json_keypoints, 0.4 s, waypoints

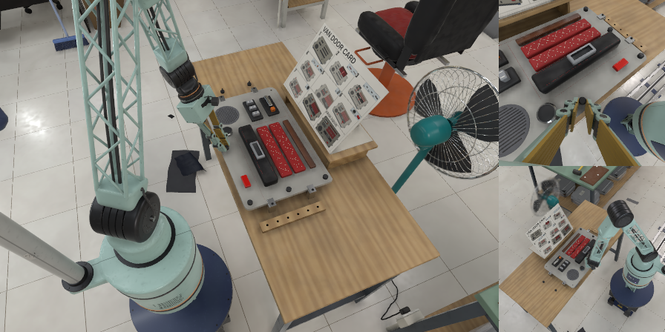R 308 -356 75, -29 -29 -91, -71 71 0, 18. Base. Camera -444 -176 1036, 53 -21 -82, -36 -93 0
{"arm": {"points": [342.8, -320.5, 184.9, 321.8, -369.1, 75.6, 294.8, -342.1, 75.4]}, "base": [0.0, 0.0, 0.000]}

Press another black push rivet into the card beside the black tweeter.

{"arm": {"points": [342.5, -321.7, 187.4, 326.8, -374.0, 77.4, 289.8, -337.1, 77.5]}, "base": [-0.4, 0.0, 0.000]}
